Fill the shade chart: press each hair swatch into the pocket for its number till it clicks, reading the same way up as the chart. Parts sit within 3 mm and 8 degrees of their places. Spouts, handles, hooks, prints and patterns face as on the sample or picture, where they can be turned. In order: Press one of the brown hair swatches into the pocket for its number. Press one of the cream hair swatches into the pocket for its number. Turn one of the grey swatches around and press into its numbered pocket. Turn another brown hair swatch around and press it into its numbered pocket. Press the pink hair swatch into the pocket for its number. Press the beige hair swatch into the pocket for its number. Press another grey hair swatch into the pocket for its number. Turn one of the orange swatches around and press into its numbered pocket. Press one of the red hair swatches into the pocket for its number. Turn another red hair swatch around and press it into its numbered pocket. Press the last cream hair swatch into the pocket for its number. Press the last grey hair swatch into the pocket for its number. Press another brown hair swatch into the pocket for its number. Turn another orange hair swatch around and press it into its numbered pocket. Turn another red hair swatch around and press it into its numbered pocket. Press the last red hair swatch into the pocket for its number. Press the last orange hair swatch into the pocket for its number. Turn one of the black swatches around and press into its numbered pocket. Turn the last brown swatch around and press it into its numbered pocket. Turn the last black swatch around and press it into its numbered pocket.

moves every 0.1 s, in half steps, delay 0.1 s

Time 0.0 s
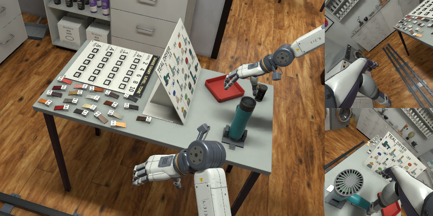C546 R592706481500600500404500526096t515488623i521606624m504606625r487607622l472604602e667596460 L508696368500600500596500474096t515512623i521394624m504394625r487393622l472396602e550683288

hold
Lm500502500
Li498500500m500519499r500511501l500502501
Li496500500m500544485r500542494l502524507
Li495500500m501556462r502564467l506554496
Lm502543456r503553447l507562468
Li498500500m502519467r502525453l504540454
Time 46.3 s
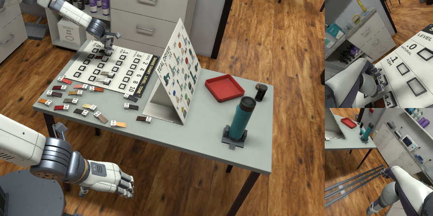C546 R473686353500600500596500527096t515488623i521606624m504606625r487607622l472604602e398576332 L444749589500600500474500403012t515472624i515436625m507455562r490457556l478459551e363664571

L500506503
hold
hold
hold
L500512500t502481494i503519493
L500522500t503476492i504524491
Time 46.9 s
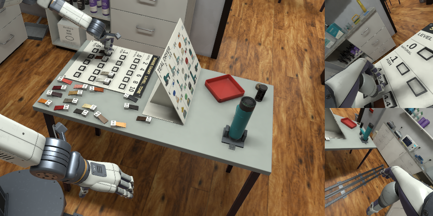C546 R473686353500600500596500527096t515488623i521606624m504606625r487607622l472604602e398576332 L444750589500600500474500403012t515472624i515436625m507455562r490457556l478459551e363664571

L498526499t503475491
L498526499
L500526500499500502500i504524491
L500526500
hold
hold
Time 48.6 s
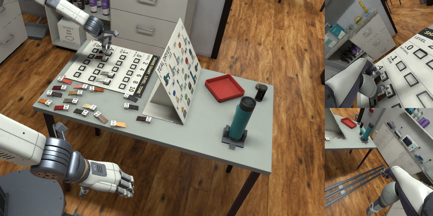C546 R473686353500600500596500527096t515488623i521606624m504606625r487607622l472604602e397576332 L442742581500600500476500403019t514477624i515430625m507456568r490459559l478460554e360661573

L469484397499494502500m500501504r500499504l500500503
L468490396499494502500m500500502r500500502
L469492397m500500502r500500502l500500502
L468496396500496500500r500501501e525518490
L471498396500494500500r500501501e534522485
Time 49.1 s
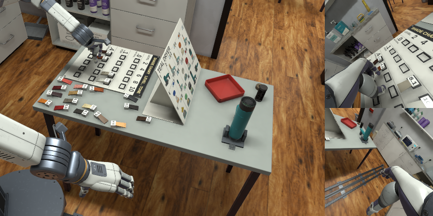C546 R473686353500600500596500527096t515488623i521606624m504606625r487607622l472604602e397576332 L434738556500600500480500402020t515478624i515429625m506457573r490459565l478461558e361663572

L471500396499494502500e538528480
L469504397499496502500e542534475
L471508407499496502500
L475512418
L482516438499496502500
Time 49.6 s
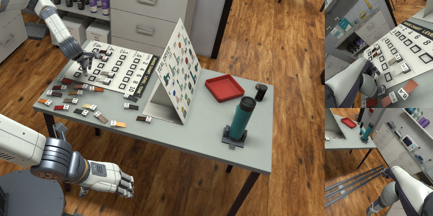C546 R473686353500600500596500527096t515488623i521606624m504606625r487607622l472604602e397577332 L426739530501600500484500401020t515478624i515429625m506457574r490460566l478461559e370670567

L486518454
L492516475
L496514489500500500500
hold
hold
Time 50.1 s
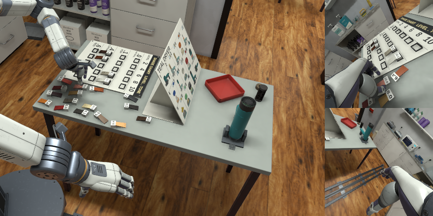C546 R473686353500600500596500527096t515488623i521606624m504606625r487607622l472604602e397576332 L423742520500600500486500401020t515478624i515429625m506457574r490460566l478461559e375676562

hold
L503520505
L508538509
L508548509
L506540505t500495500i500504500e504508493
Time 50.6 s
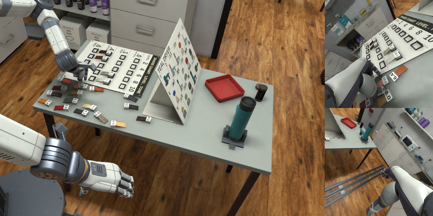C546 R473686353500600500596500527096t515488623i521606624m504606625r487607622l472604602e397576332 L423746521500600500486500401020t515478624i515429625m506457574r490460566l478461559e374678561

L502526501
L502512501t500495500i500504500
Lt500495500i500504500
L499500502t500495500i500504500
Lt500499500i500501500
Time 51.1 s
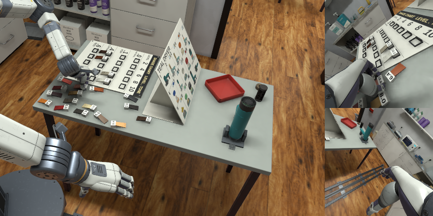C546 R473686353500600500596500527096t515488623i521606624m504606625r487607622l472604602e398576332 L424752522500600500486500401013t515473625i515432625m506457574r490460566l478461559e375679560

Lt500495498i500505498m500500499
L500500500t501490497i501510497m500500497r500500497l501500498
L500496500t501487496i501512496
L500484500m500500497r500500497l501499497
L499470502i502512497m500500497r500500497
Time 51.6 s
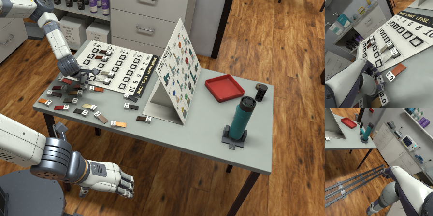C546 R473686353500600500596500527096t515488623i521606624m504606625r487607622l472604602e398576332 L424752522500600500486500401011t515471624i515434625m506457572r490460564l479461558e375679560

L490458515500502500500m500500497r500500497l501500498
L480456533500506500500m500500497r500500497l500500498
L466462555500510500500
L455472572500512500500m500500497r500499497l500500498e423444547
L453490573500512500500e420446542
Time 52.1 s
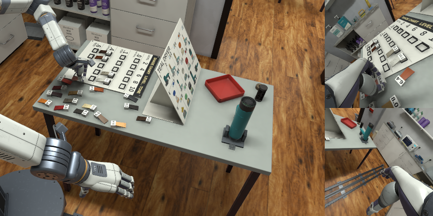C546 R473686353500600500596500527096t515488623i521606624m504606625r487607622l472604602e397576332 L420743528500600500482500402010t515471624i516434625m506457568r490460560l479460554e368673566

L458504564500510500500m500500497r500499498l500499498e427456530
L470516548500508500500
L481522531500506500500m500499498r499499498l500499498
L490522515
L496516507
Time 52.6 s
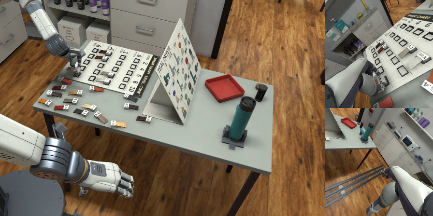C546 R473686353500600500596500527096t515488623i521606624m504606625r487607622l472604602e398576332 L411745542500600500474500404011t515471624i516434625m506456564r490459557l478459552e352663573

Lm500499499r500498499l500499499
hold
hold
L498510499500502500500t501486496i501514496
L498518499500504500500t501485496i502516496
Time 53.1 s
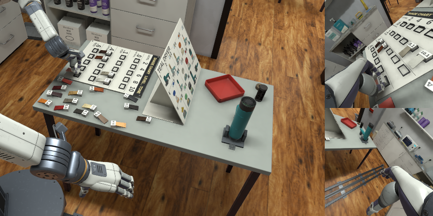C546 R473686353500600500596500527096t515488623i521606624m504606625r487607622l472604602e398576332 L411746543500600500474500404011t515470624i516434625m506455563r490457555l478458551e352664573

L501520498
L506512500t502484495i503516495
L504508498
L501504496
L500502494
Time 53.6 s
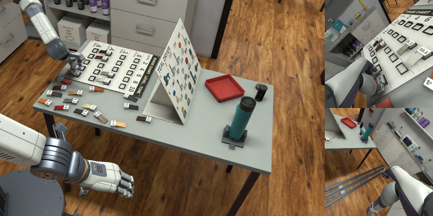C546 R473686353500600500596500527096t515488623i521606624m504606625r487607622l472604602e398576332 L411750542500600500472500404011t515471624i516434625m506455563r490457555l478458551e353665572

L500502494
L500504497
L500508500
hold
hold
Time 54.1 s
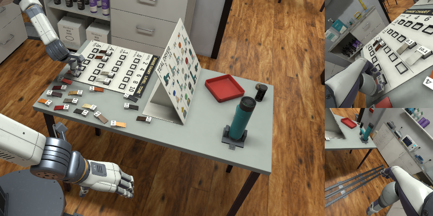C546 R473686353500600500596500527096t515488623i521606624m504606625r487607622l472604602e398576332 L411750542500600500472500404011t515470624i516434625m506455563r490457555l478458551e353666572

hold
hold
L500512500t503478493i503523492
L498520499t503477492i503524491
L497524500i504524491
L497526500
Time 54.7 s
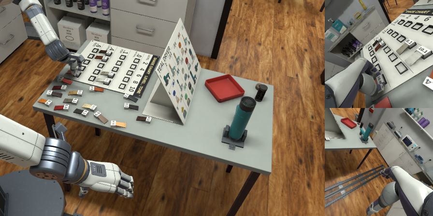C546 R473686353500600500596500527096t515488623i521606624m504606625r487607622l472604602e398576332 L411751542501600500472500404010t514470624i515434625m506455563r490457555l478458551e353666572

Lt503476492
hold
hold
L497512500t502488497i502513497
L499502502t501500500i500501500
L499500502t500502500i500498500
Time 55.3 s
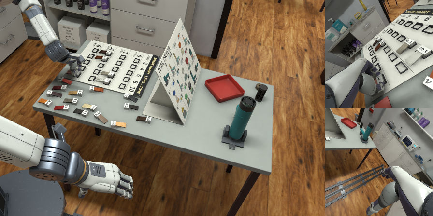C546 R473686353500600500596500527096t515488623i521606624m504606625r487607622l472604602e398576332 L411751542501600500472500404010t514469624i515433625m506455563r490457555l478458551e353667572

L500498500t500504500i500497500
L500488500t500502500
L500474497
L506460484502496504500t500503500m500500501r500501501l500500501
L511456465503492508500t500504500m500501505r500502504l500502504e543504492
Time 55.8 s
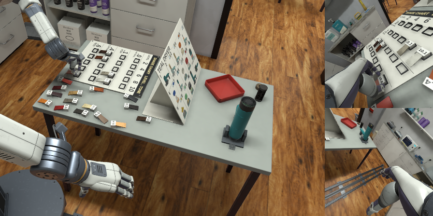C546 R473686353500600500596500527096t515488623i521606624m504606625r487607622l472604602e398576332 L411747542500600500472500404016t514473624i515430625m506455563r490457555l478458551e352665572

L524460439504488514500t501504500m500501506r500503505l501503504e578522480
L531470421503484518500i500499501m500500506r500501506l501501503e601538462
L534480408503480521500t501501501m500500503r500501504l501502503e615546446
L534490405503480521500m500500502l501502503e626528436
L530500415503482521500m500500502r500500502e623502436
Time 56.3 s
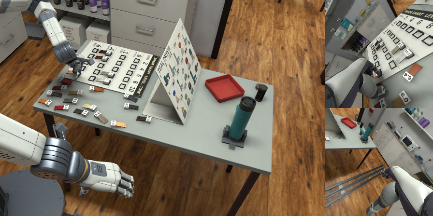C546 R473686353500600500596500527096t515488623i521606624m504606625r487607622l472604602e397576333 L417739524487599502485500401020t515477624i515429626m506456569r490460562l479461556e371671566

L527506428503484518500m500500502r500500502l500500502e609486440
L519514447501488514500m500500502r500500502e580484453
L514518462501492508500m500500502r500500502e555488463
L507518480499496504500m500500502l500499501e532490478
L504514493m500500502r500500501e518490489
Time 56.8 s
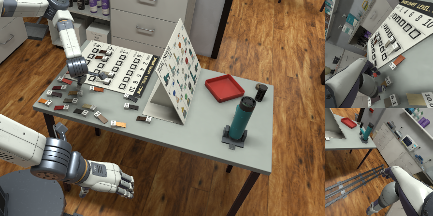C546 R473686353500600500596500527096t515488623i521606624m504606625r487607622l472604602e397576333 L422742510475597502496500400020t515477625i515429626m506456572r490460565l478462558e395670552

hold
L500502500m500500501
L500500500500500500500l501500501
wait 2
L496520505e503496500
L489538509e505494497
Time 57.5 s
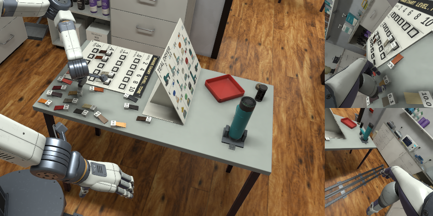C546 R473686353500600500596500527096t515488623i521606624m504606625r487607622l472604602e397576332 L422744509474597501496500400020t515477625i515429626m506456574r490460566l479461560e397669551

L492546509e504502495
L496540505t500494500i500507500e502508494
L499526502e500512494
L499512502t500494500i500507500
Lt500499499i500503499
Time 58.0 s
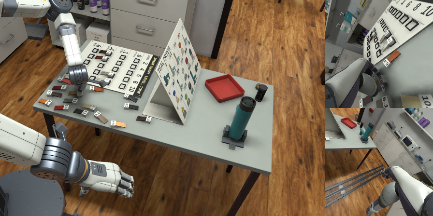C546 R473686353500600500596500527096t515488623i521606624m504606625r487607622l472604602e397576332 L420752511474597501496500400013t515473625i515433626m506456574r490460566l479461560e398670550

Lt501494498i501507498l500500499
Lt501489497i502511497m500500497r500500497l500500497
L500500500t501486496i502514496
Lm500500497r500500497
L500496500m500500497r500500497l501499497
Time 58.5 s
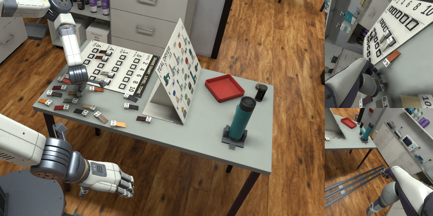C546 R473686353500600500596500527096t515488623i521606624m504606625r487607622l472604602e398576332 L420752511474597501496500400011t515472624i515435625m507456571r490460563l479461557e397670550

L500484500t501487497m500500497r500500497
L504470501m500500497
L518458510500504500500m500500497r500500497l500500498
L537454521500506500500
L561458534500508500500m500500497r500499497l500500498
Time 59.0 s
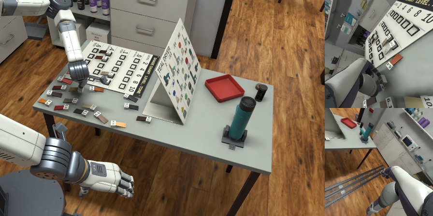C546 R473686353500600500596500527096t515488623i521606624m504606625r487607622l472604602e398576332 L423746512474597501494500400011t515472624i515435625m507456567r491460559l479460554e397667551

L580466545500510500500e512460505
L591474551500510500500m500500497l500499498e516460500
L594480554500512500500
L594488554500512500500m500499498r499499499
L594494554500512500500
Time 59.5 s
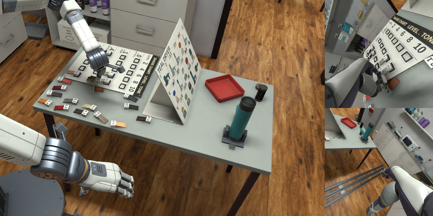C546 R473686353500600500596500527096t515488623i521606624m504606625r487607622l472604602e397576332 L443739524474596503486500401011t515472624i515435625m507456563r491459557l479459551e400659552

L594500554501512498500e521488481
L591506551501512498500r500498499l500499500e528492474
L583514547501510498500
L573522541501510498500
L551530530
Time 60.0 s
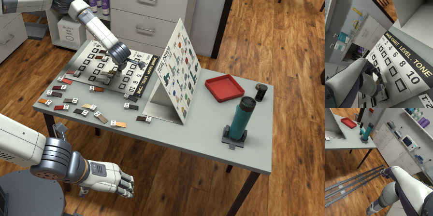C546 R473686353500600500596500527096t515488623i521606624m504606625r487607622l472604602e397576332 L465740536474596506477500403012t515472624i515435625m507455563r490457556l478458551e406657547

L531532519500504497500
L515528507
L507518501500502500500
hold
L499504502
